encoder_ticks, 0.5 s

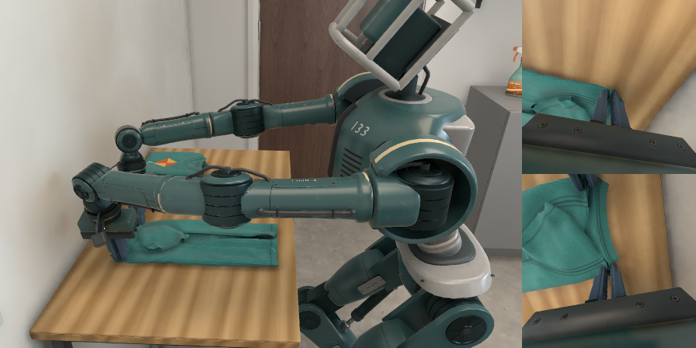R joints 82 0 -80 24 90 -86 -66, 626 -60 776, -6 20 -98, 100 -1 -6, 8. L joints 88 4 -104 31 -68 80 -66, 624 81 776, -5 -18 -98, 100 0 -5, 8. Torso joints 260. Base. Camera 284 824 1373, 3 -89 -46, -100 -4 1
2986,2045,1136,2325,3073,1075,1299,8,3051,2096,870,2401,1272,2955,1303,8,260,0,0,2048

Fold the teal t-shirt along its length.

2978,2066,1136,2370,3070,1080,1322,6,3049,2104,869,2420,1272,2951,1312,6,259,0,0,2048
